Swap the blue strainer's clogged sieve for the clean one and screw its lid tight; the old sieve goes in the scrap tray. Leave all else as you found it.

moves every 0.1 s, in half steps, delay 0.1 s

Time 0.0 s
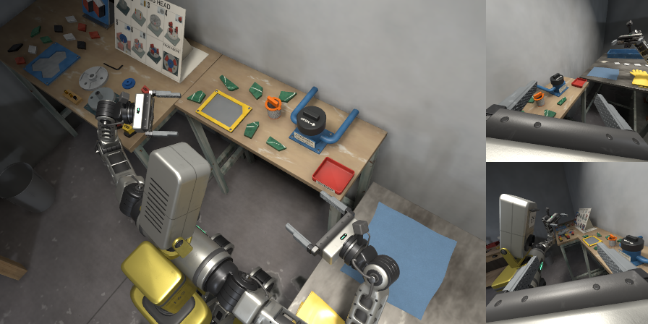C559 R508721343432507573574505568110e519770261 L421725427599515496491532406110e336781440

hold
R500496500 L500496500
R500488500e500488500 L500488500e500488500
R500476500e501480501 L500476500e501478501
R500466500e500466500 L500466500e500466500
R500456500e496448493 L500456500e494454497
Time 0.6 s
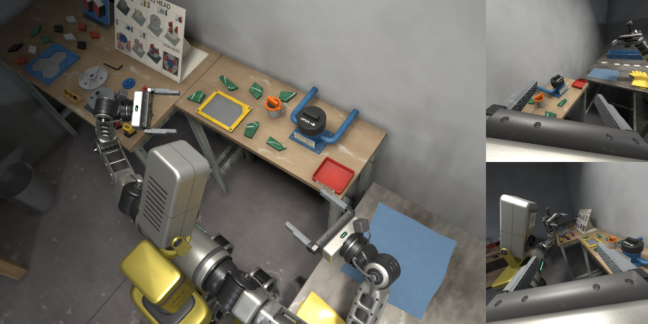C559 R508717343432507573574505568110e519767261 L421721427599515496491532406110e336778440

R500450500e494440492 L500450500e494448497
R501452501e497448497 L500452500e497452500
R501456501e499452499 L500456500e499454499
R500458500e499456499 L500458500e499458499
R500458500e500460500 L500458500e500458500
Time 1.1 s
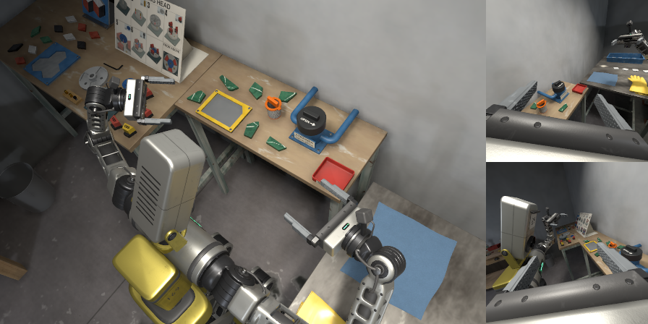C559 R508704343432507573574505568110e518753259 L421708427599515496491532406110e334764440

R500458500e501462501 L500458500e501460501
R500458500e501460501 L500460500e501460501
R500458500e500458500 L500460500e500460500
R500460500e500460500 L500460500e500460500
R500464500e501468501 L500462500e501464501
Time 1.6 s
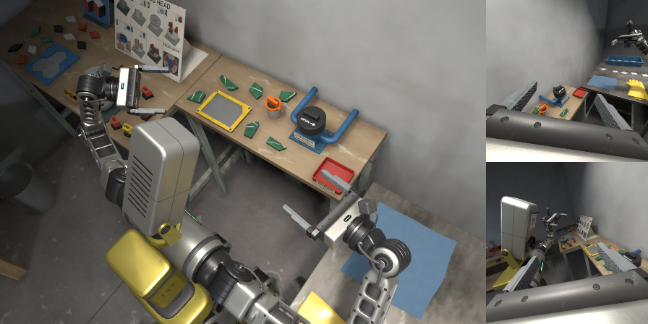C559 R508692343432507573574505568110e518741259 L421696427599515496491532406110e334753440

R500466500e501468501 L500464500e501464501
R500464500e499464499 L500464500e500464500
R500464500e500466500 L500466500e500466500
R500466500e501470501 L500468500e503468500
R500466500e501468501 L500466500e501466501
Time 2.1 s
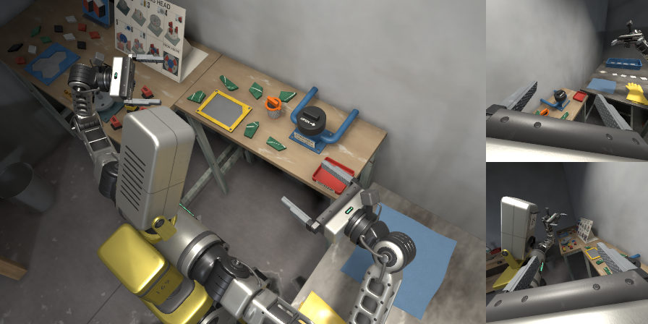C559 R508683343432507573574505568110e518731260 L421686427599515496491532406110e335743440

R500468500e500468500 L500466500e501466501
R500474500e503478503 L500474500e503474500
R500484500e507496510 L500484500e509490503
hold
L501500501
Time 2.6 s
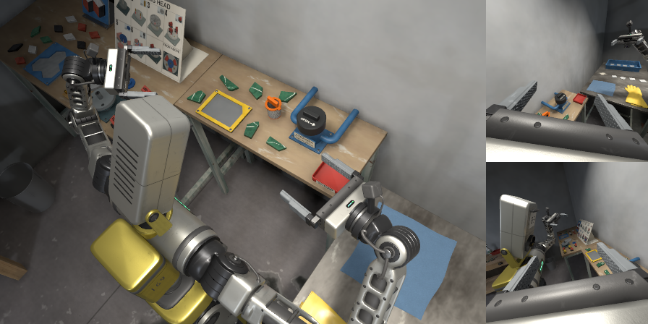C559 R508676343432507573574505568110e519725261 L421680427599515496491532406110e336736440

hold
hold
hold
B503500500
B514500500
B529500501
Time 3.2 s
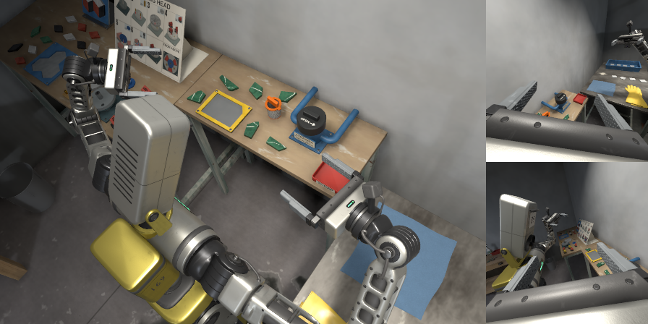C559 R508676343432507573574505568110e520725261 L421680427599515496491532406110e336736441

B543500501
L504502504 B552500501
B555500501
B551500501
B542500500
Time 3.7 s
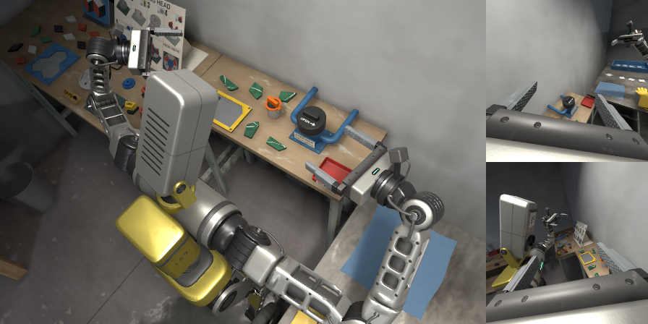C559 R523676361432507573573505568110e535725279 L436680445599515496491532406110e351736458

B528500500
B512500500
R496498496
hold
hold
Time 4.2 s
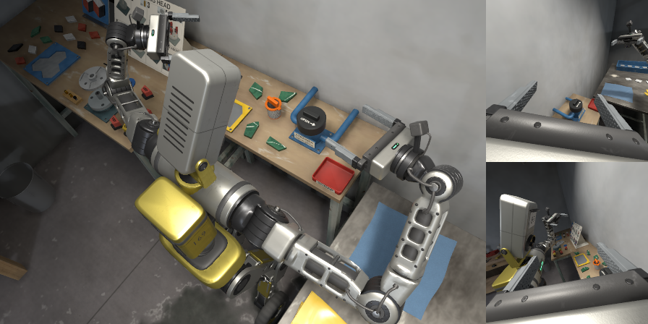C559 R532676371432507573573505568110e544725289 L445680455599515496491532406110e360736468

hold
hold
hold
R500518508493500507497 L510518507494498506500
R500538520486502517493 L522538515487494510496
